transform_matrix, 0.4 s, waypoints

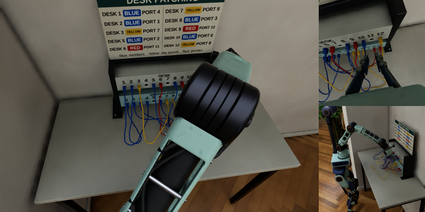R 623 -257 228, 48 11 -87, 23 -97 1, 24. Base. Camera 23 -75 820, 64 -1 -77, 1 -100 2
matrix: 0.845 0.232 0.482 0.623 0.205 -0.973 0.110 -0.257 0.495 0.006 -0.869 0.228; gripper: 0.024
base: 0.000 0.000 0.000

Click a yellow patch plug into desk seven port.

matrix: 0.767 0.498 0.404 0.582 0.442 -0.867 0.229 -0.232 0.464 0.003 -0.886 0.241; gripper: 0.027
